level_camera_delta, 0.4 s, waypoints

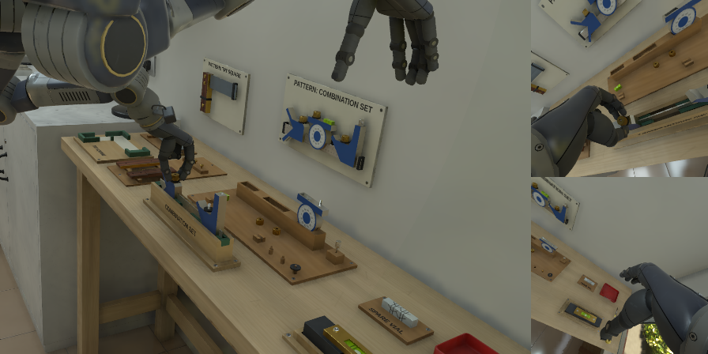R 150 92 680, 0 100 0, 83 0 56, 96, tips 15 -12 123, 21 106 124, 4 106 125, -13 107 122, -28 104 102. L -155 434 1130, 0 100 0, -71 0 -70, 17, tips 15 -31 124, 24 -63 125, 7 -63 125, -10 -40 66, -22 -40 59. Base. Camera 534, 4 34 94, 99 -12 0

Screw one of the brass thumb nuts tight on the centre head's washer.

R500500500 L500500500500500500483t500496499i500506500m500504500r500500500l500501501 B500500500
